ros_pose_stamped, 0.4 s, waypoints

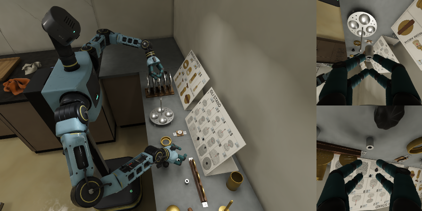R 503 -246 85, 66 30 -69, -41 91 0, 30, tips 19 -23 131, 19 23 131, -19 23 131, -19 -23 131. L 465 234 275, 22 -69 -69, 95 31 -1, 13, tips 19 14 131, 19 -15 131, -19 -6 128, -19 6 128. Base. Camera 349 -734 945, 8 72 -69, 99 -15 -5
right_pose: {position: {x: 0.5034, y: -0.2456, z: 0.0852}, orientation: {x: -0.194, y: 0.900, z: 0.083, w: 0.382}}
right_gripper: {position: 0.0300}
right_thumb: {thumb_x: 0.0186, thumb_y: -0.0230, thumb_z: 0.1312}
right_index: {index_x: 0.0186, index_y: 0.0231, index_z: 0.1313}
right_middle: {middle_x: -0.0186, middle_y: 0.0231, middle_z: 0.1313}
right_ring: {ring_x: -0.0186, ring_y: -0.0232, ring_z: 0.1313}
left_pose: {position: {x: 0.4647, y: 0.2335, z: 0.2749}, orientation: {x: 0.539, y: 0.746, z: -0.233, w: 0.316}}
left_gripper: {position: 0.0131}
left_thumb: {thumb_x: 0.0186, thumb_y: 0.0143, thumb_z: 0.1306}
left_index: {index_x: 0.0186, index_y: -0.0149, index_z: 0.1308}
left_middle: {middle_x: -0.0186, middle_y: -0.0061, middle_z: 0.1279}
left_ring: {ring_x: -0.0186, ring_y: 0.0060, ring_z: 0.1279}
base: {forward: 0.0000, left: 0.0000, turn_left: 0.000}

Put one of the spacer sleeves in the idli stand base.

right_pose: {position: {x: 0.5038, y: -0.2463, z: 0.0849}, orientation: {x: -0.194, y: 0.900, z: 0.083, w: 0.382}}
right_gripper: {position: 0.0303}
right_thumb: {thumb_x: 0.0186, thumb_y: -0.0233, thumb_z: 0.1313}
right_index: {index_x: 0.0186, index_y: 0.0233, index_z: 0.1315}
right_middle: {middle_x: -0.0186, middle_y: 0.0233, middle_z: 0.1315}
right_ring: {ring_x: -0.0186, ring_y: -0.0234, ring_z: 0.1315}
left_pose: {position: {x: 0.4596, y: 0.1025, z: 0.2458}, orientation: {x: 0.683, y: 0.618, z: -0.288, w: 0.262}}
left_gripper: {position: 0.0000}
left_thumb: {thumb_x: 0.0186, thumb_y: 0.0047, thumb_z: 0.1271}
left_index: {index_x: 0.0186, index_y: 0.0011, index_z: 0.1241}
left_middle: {middle_x: -0.0186, middle_y: 0.0007, middle_z: 0.1246}
left_ring: {ring_x: -0.0186, ring_y: -0.0007, ring_z: 0.1246}
base: {forward: 0.0000, left: -0.0001, turn_left: 0.000}
